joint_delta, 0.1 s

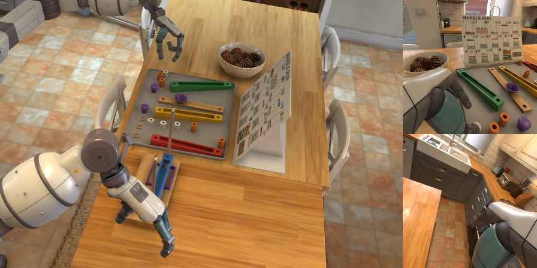R joints 143 65 -73 87 67 -98 43, 777 -553 288, 0 0 -100, 87 -50 0, 119, tips 21 -14 152, 30 130 154, 6 130 155. L joints 121 78 -75 82 118 -63 4, 766 537 85, -6 -54 -84, -99 10 1, 19, tips 21 -30 153, 22 -86 155, 9 -54 92. Torso joints 286. Base. Camera 816 -1385 1345, 6 75 -65, 99 3 12

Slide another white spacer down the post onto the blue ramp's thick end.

R500501500500500500500500t500500500 L468500503474534514457499t500500500i500500500m500500500 B500500500
